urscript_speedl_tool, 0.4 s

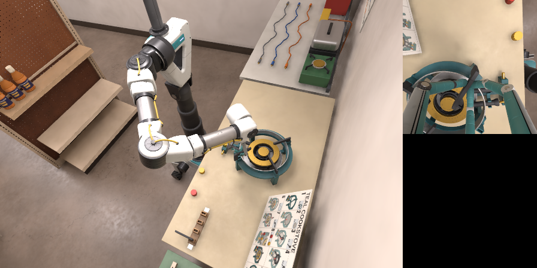R 47 1021 575, 1 100 0, -43 1 90, 3, tips 0 -12 198, 3 4 199, -6 4 198. Base. Camera 1222, -12 82 56, 99 14 0

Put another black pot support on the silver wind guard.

speedl(in_tool([-0.033, 0.017, 0.036, 0.01, -0.01, 0.21]), a=5)
rq_move(246)
set_thumb([0.000, 0.000, 0.000])
set_index([0.003, -0.002, 0.001])
set_middle([0.000, 0.000, 0.000])
set_base([0.000, 0.000, 0.000])
